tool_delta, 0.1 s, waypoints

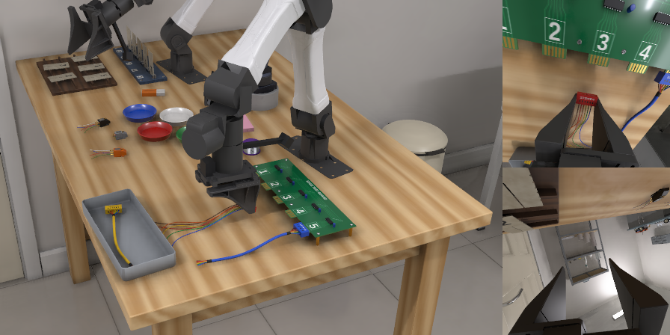R -434 656 1689, -62 34 -71, 74 -6 -67, 75. L 5 739 1118, 0 100 -6, 41 -5 -91, 31. Camera 767, 1 51 86, 100 -1 0

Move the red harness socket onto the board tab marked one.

R500500500 L506432486502507500490
